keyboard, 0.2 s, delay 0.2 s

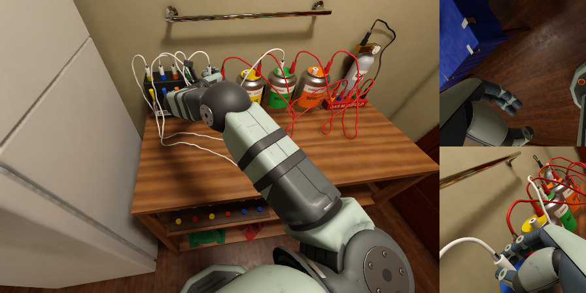R -38 349 669, -26 11 96, 96 9 25, 10, tips 13 27 104, 20 49 106, 5 51 105, -8 36 47. L -419 333 -220, 77 63 4, 44 -58 68, 26, tips 13 -20 104, 20 -59 105, 5 -59 105, -8 -34 56. Base. Head -27 50. Camera 584, 0 77 64, 100 0 0

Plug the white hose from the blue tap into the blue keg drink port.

R> d1 f3 l1 x10
